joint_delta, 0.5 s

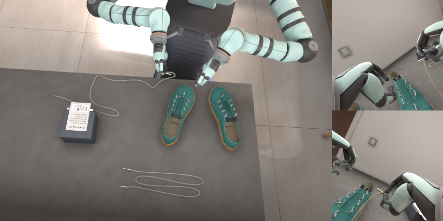R joints 59 45 -49 128 38 -92 114, 525 -47 169, 44 37 -82, 89 -4 46, 0, tips 14 32 91, 16 43 92, 5 37 56. L joints 64 57 -51 128 50 -81 111, 521 74 164, 31 -39 -87, -94 3 -35, 6, tips 15 -26 90, 15 -53 92, 5 -36 62. Torso joints 212. Base. Camera 1020 49 1014, -39 -5 -92, -28 96 6

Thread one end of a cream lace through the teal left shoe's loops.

R500439435478226539525500t500503499i501497498m500500499 L556528515494622472488501t500500500i500500500m500500500 B500500500
